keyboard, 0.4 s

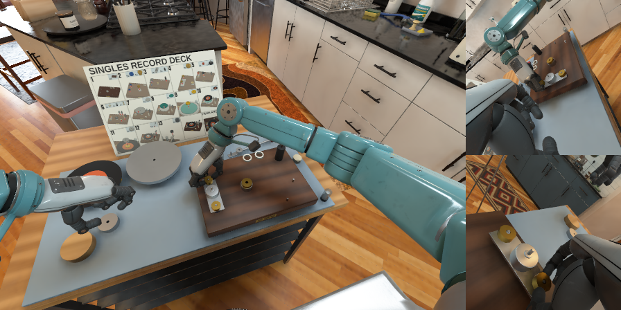R -72 500 337, 1 100 0, -82 1 -57, 10, tips 17 29 106, 18 63 107, 7 43 71. L -242 387 179, 0 100 0, -74 0 -68, 19, tips 17 -23 106, 17 -70 108, 6 -44 74. Base. Head -18 49. Camera 561, 0 75 66, 100 0 0

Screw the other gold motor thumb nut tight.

R> d2 f1 w1 e42 x10 thumb 0 2 0 index 0 -2 0 middle 0 0 -3
